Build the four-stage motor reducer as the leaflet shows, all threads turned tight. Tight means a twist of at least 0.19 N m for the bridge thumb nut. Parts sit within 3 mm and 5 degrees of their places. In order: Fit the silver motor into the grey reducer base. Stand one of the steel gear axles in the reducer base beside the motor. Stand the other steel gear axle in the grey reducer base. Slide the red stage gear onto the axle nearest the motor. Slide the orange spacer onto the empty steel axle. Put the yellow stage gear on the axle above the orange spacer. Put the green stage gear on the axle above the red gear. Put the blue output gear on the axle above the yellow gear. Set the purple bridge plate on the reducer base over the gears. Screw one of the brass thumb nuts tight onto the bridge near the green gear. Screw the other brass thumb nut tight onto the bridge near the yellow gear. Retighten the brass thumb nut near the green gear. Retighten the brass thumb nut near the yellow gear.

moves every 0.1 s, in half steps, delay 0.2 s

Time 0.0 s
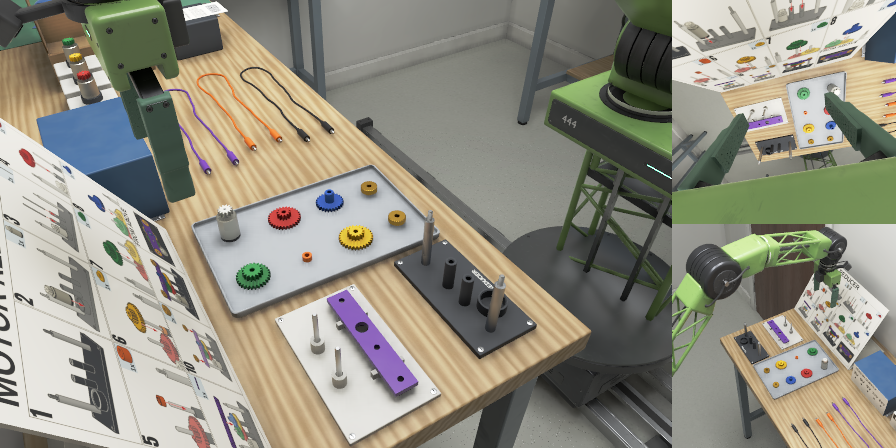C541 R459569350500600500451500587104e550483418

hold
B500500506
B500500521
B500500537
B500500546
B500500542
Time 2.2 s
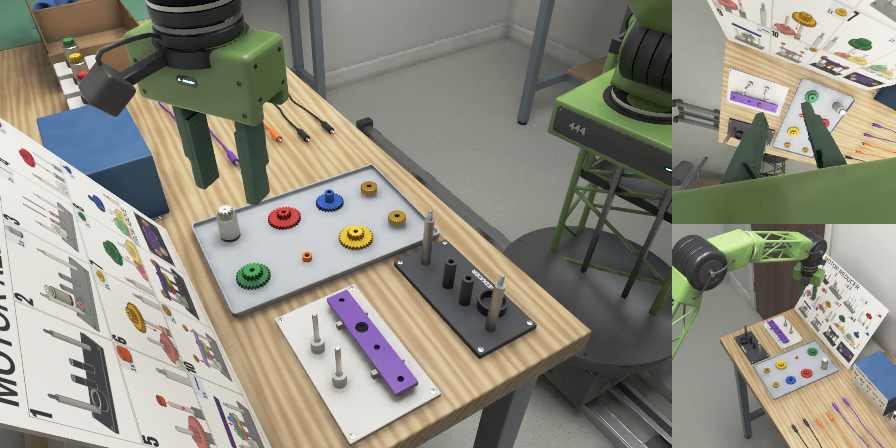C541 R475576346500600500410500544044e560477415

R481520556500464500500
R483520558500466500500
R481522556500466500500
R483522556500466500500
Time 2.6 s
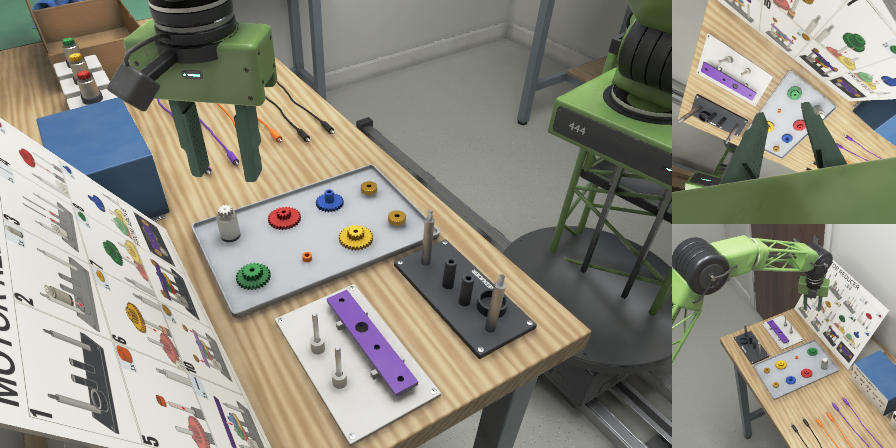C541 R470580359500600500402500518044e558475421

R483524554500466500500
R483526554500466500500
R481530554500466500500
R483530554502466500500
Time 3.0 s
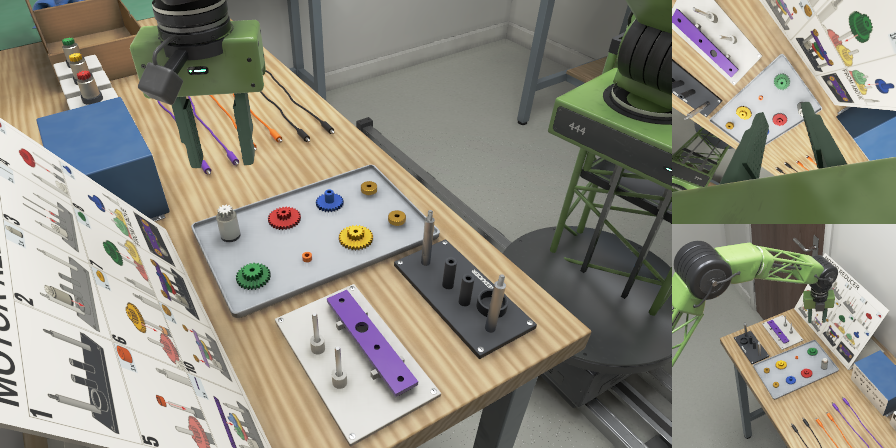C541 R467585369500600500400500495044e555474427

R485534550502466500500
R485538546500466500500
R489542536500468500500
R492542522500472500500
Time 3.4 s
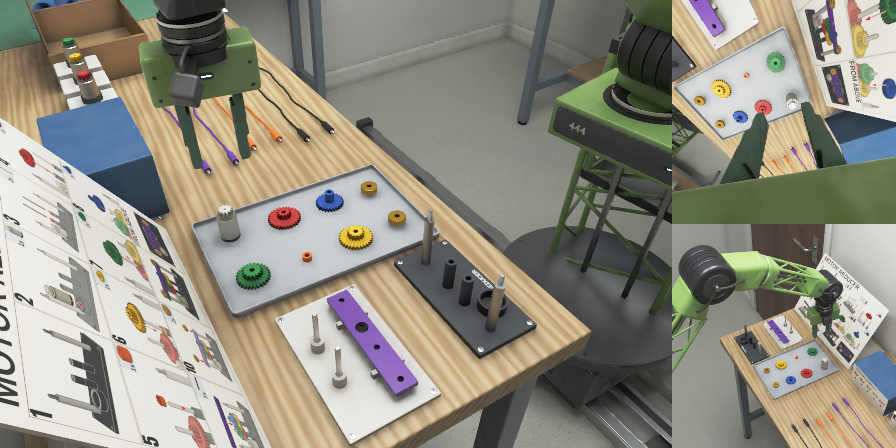C541 R463593382500600500406500466044e552474432

R496526510500484502500
hold
hold
R498500498500500500500
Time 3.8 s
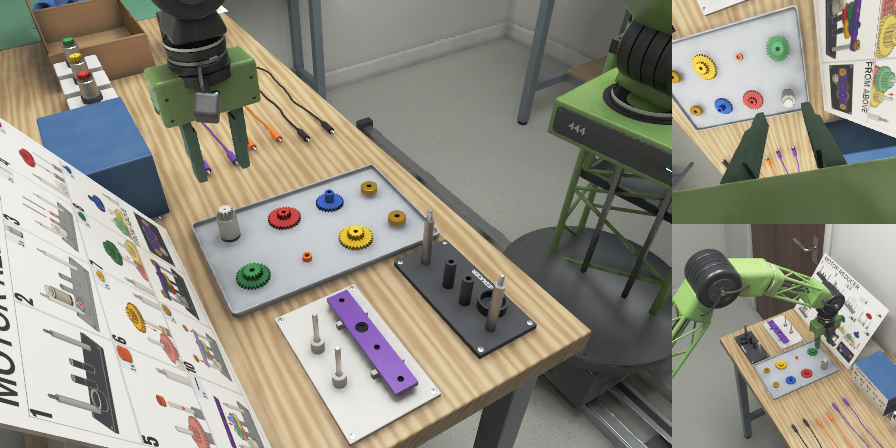C541 R462600387500600500413500451044e549476434

hold
hold
hold
R494522506
R488546512
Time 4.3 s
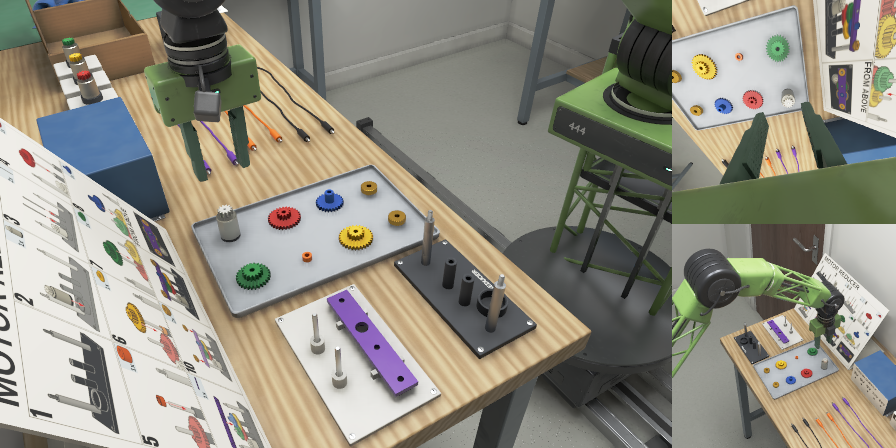C541 R462599387500600500413500451044e549476434

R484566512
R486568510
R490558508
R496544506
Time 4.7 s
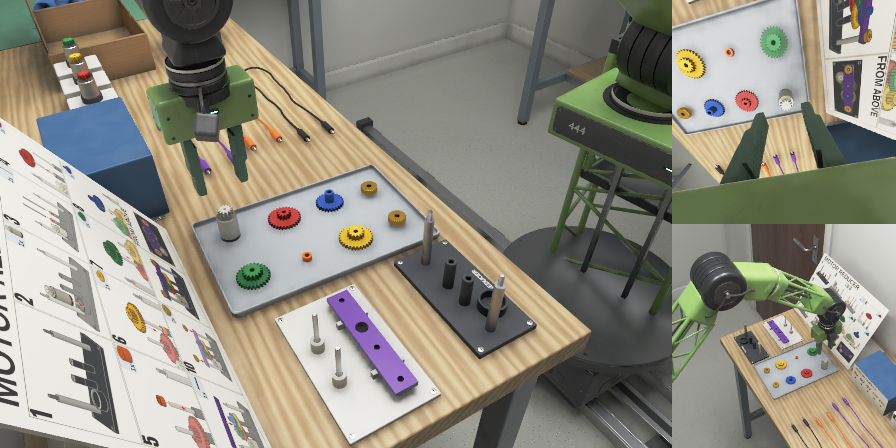C541 R460606388500600500413500451044e544480433

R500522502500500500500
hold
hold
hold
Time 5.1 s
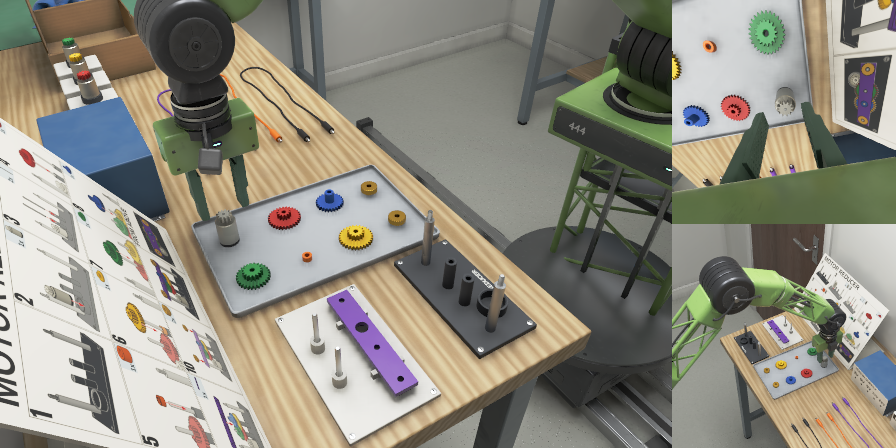C541 R458618390500600500413500451044e540484432

hold
R500490500
R500482498
R500486488
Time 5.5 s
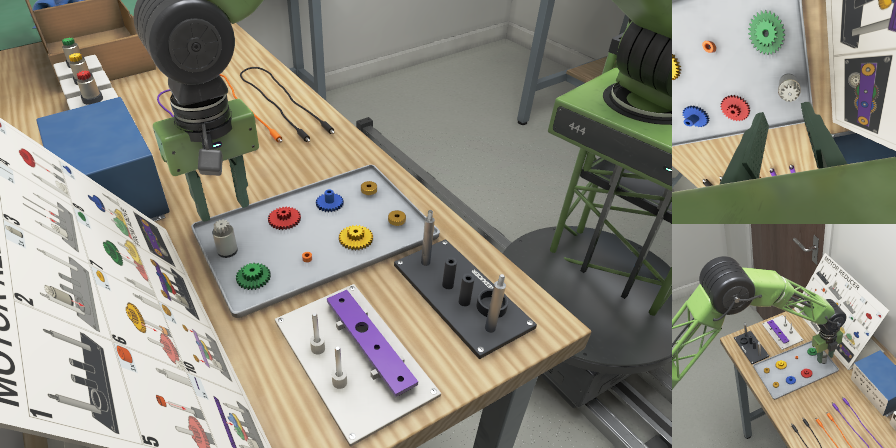C541 R458618390500600500413500451044e540484432

R500500478
R500522482
R500540494
R500542500
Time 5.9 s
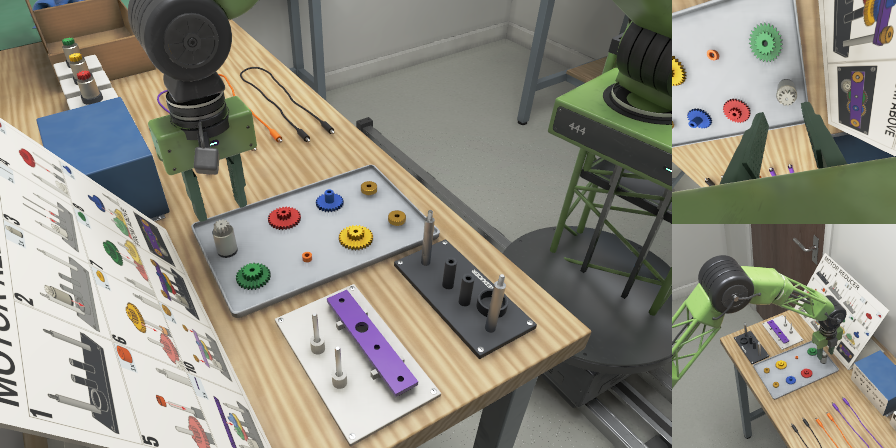C541 R458616387500600500413500451044e541484431

R502532500
R500518500
R500512500
R500506500
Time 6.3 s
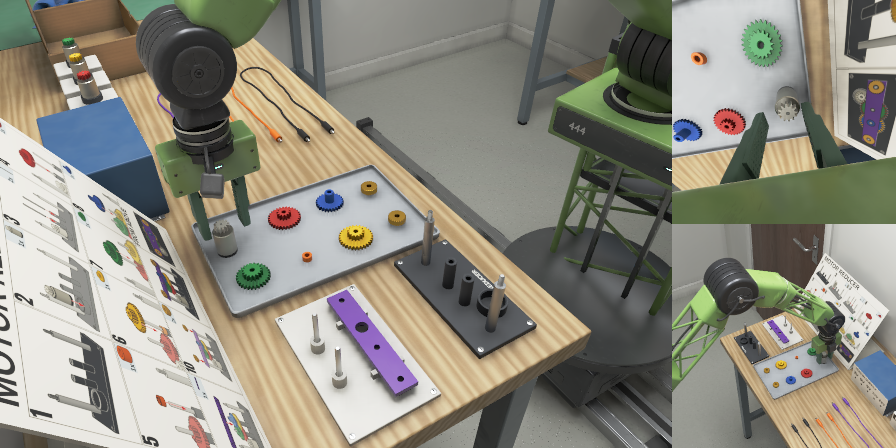C541 R458624386500600500413500451044e538487429

hold
R500502500500500500460
R500500500500500500460
R500500500500500500460
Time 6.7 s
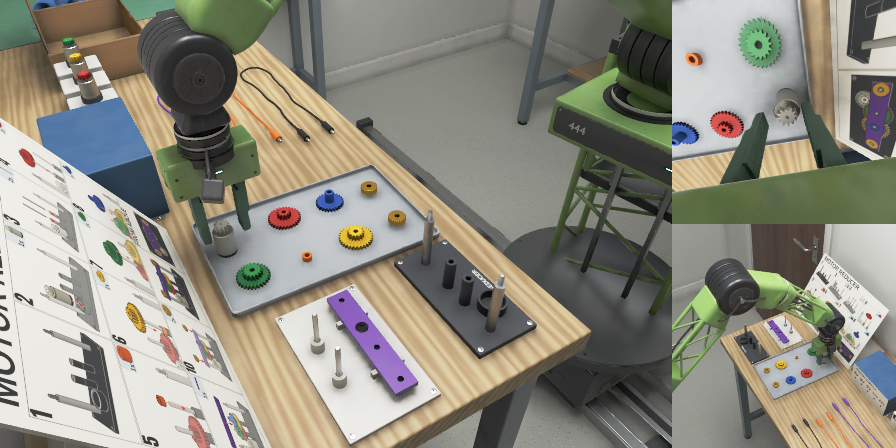C541 R458625386500600500413500451044e537488428

R500500500500500500468
hold
hold
hold
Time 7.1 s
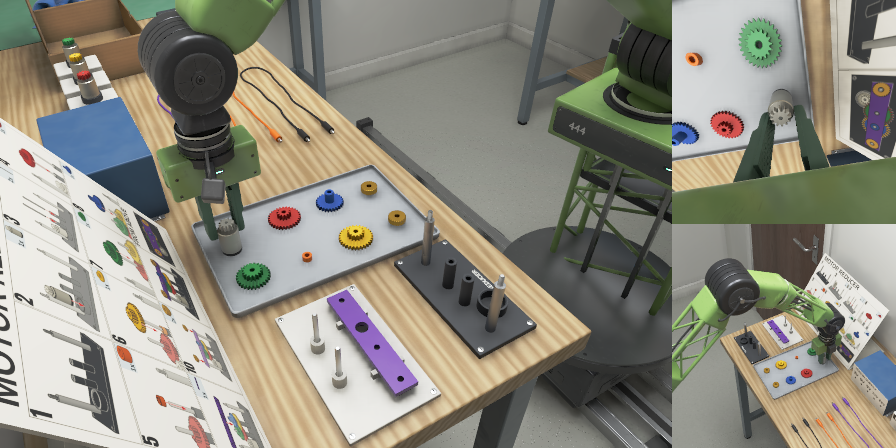C541 R458625386500600500413500451026e537488428

hold
R500488500
R500476500
R500464500
R506458496
R538462483
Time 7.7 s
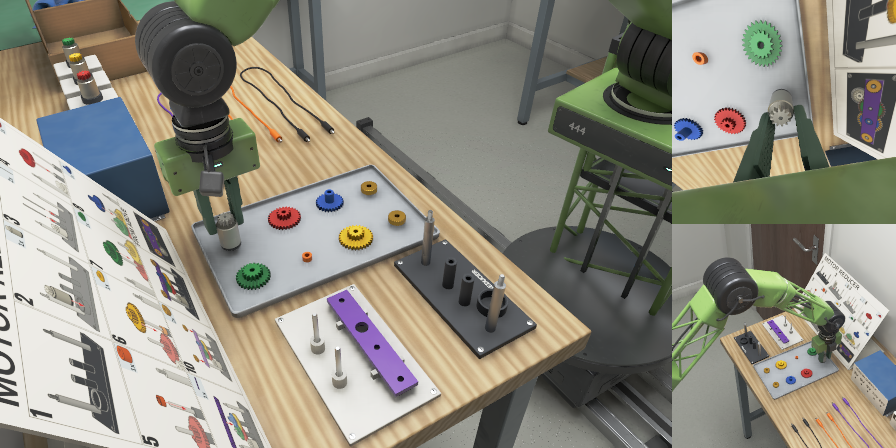C541 R458622386500600500413500451026e538487429

R573472468
R593480458
R597484458
R597486458
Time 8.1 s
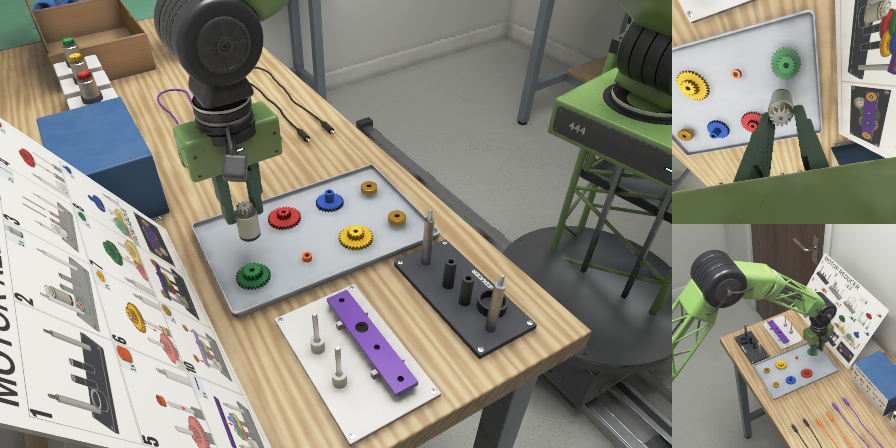C541 R466615383500600500413500451026e546481428

R599488458
R599488456
R599492456
R599492456
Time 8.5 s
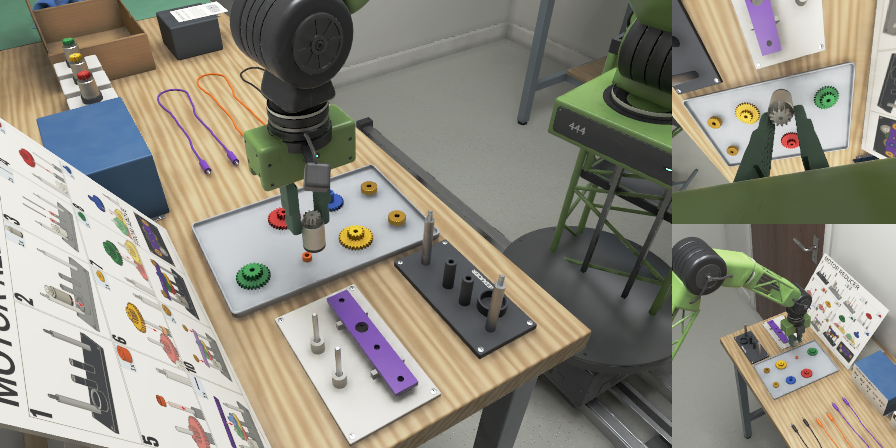C541 R490612372499600500413499451026e559473424

R599492456
R597494458
R593496460
R577500466
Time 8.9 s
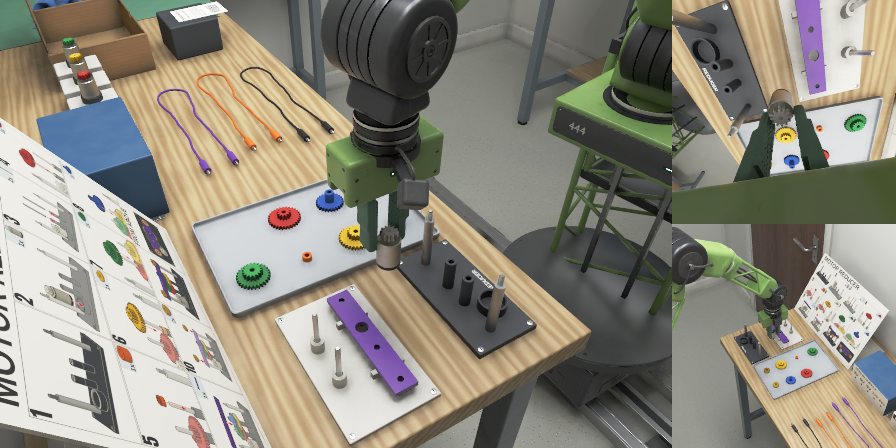C541 R510610364499600500413500451026e572467420

R557504475
R530504485
hold
hold
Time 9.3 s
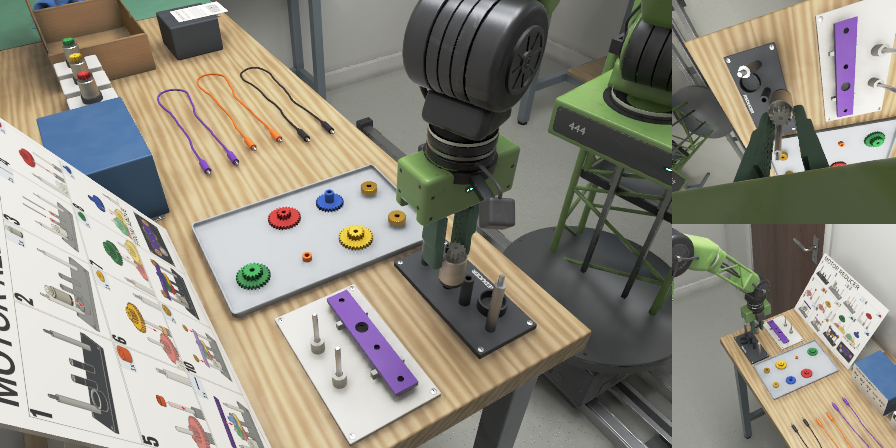C541 R527610356500600500413500451026e582465416

hold
hold
R532496499
R564494497
R570500496
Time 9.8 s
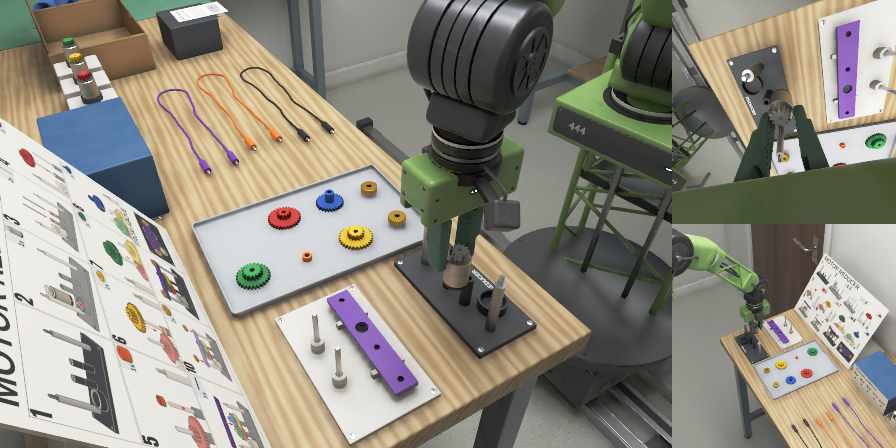C541 R528611356500600500413500451026e582465415

R552514497
R528530497
R510540500
R500540500
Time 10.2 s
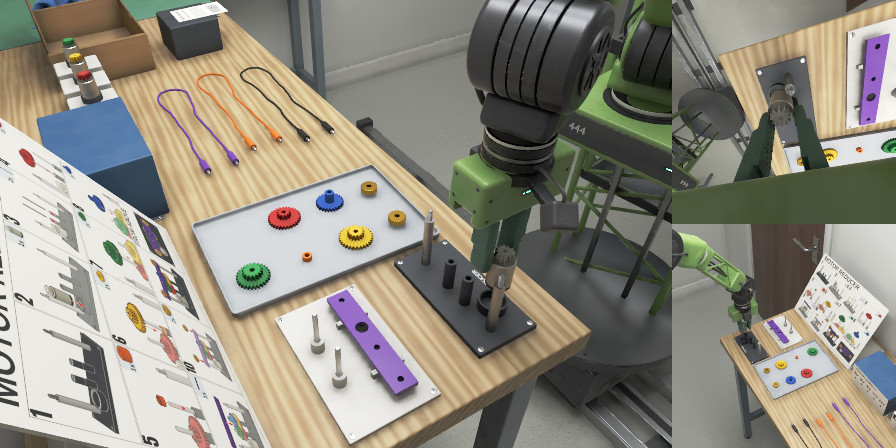C541 R540611355500600500413500451026e589462415

R500528500
R500514500
hold
hold
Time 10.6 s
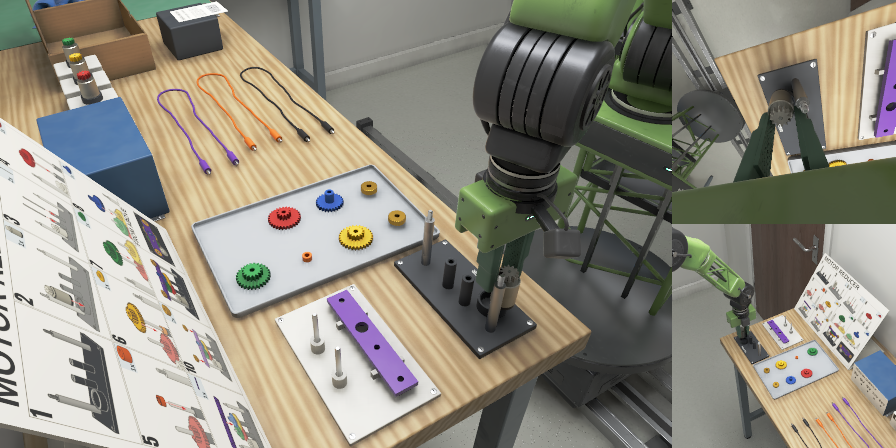C541 R542619355500600500413500451026e586465411

hold
R500500500
R500502500500502500500
R500506500
